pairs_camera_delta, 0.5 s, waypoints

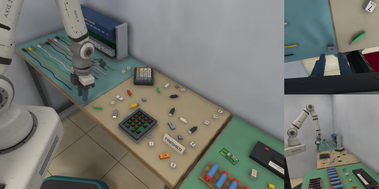R -257 5 865, -17 78 60, 65 54 -53, 28. Base. Camera 1479, 4 -72 -69

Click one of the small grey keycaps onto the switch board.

position x=-1 y=+17 z=+17 rotation rx=+0.2 ry=-0.1 rz=+0.1 | base forward=+0 left=+0 turn_left=+0.0
